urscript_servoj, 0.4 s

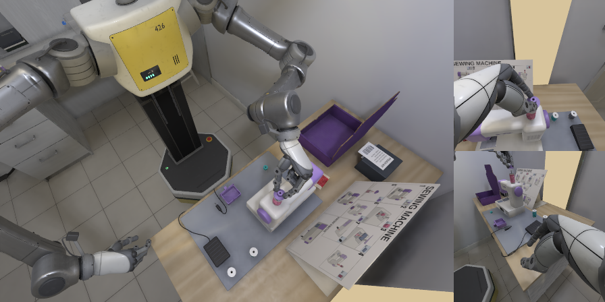R joints 86 78 -146 92 26 45 84, 516 -392 164, -35 48 -80, 81 59 -1, 17, tips 15 27 134, 16 74 135, 6 47 80, -11 43 71. L joints 54 40 -52 110 33 -67 99, 710 29 309, 12 -57 -81, -98 -20 0, 4, tips 16 -37 135, 17 -66 136, 7 -49 68, -11 -47 60. Torso joints 784. Base. Camera 805 -187 901, -44 26 -86, 62 78 -8
servoj([1.5015, 1.3599, -2.5424, 1.6047, 0.4527, 0.7929, 1.4672]) # right
rq_move(213) # right
set_thumb([0.015, 0.027, 0.134]) # right
set_index([0.016, 0.074, 0.135]) # right
set_middle([0.006, 0.047, 0.080]) # right
set_ring([-0.011, 0.043, 0.071]) # right
servoj([0.9453, 0.6904, -0.9151, 1.9197, 0.5713, -1.1771, 1.7232]) # left
rq_move(245) # left
set_thumb([0.016, -0.037, 0.135]) # left
set_index([0.017, -0.066, 0.136]) # left
set_middle([0.007, -0.049, 0.068]) # left
set_ring([-0.011, -0.047, 0.060]) # left
set_torso([0.784])
set_base([0.000, 0.000, 0.0000])

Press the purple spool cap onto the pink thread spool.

servoj([1.5020, 1.3589, -2.5433, 1.6039, 0.4523, 0.7930, 1.4687]) # right
set_thumb([0.014, 0.027, 0.134]) # right
servoj([0.9441, 0.6897, -0.9168, 1.9096, 0.5894, -1.1776, 1.7169]) # left
rq_move(255) # left
set_thumb([0.017, -0.047, 0.132]) # left
set_index([0.019, -0.056, 0.133]) # left
set_ring([-0.011, -0.047, 0.061]) # left
set_base([0.000, 0.000, 0.0002])
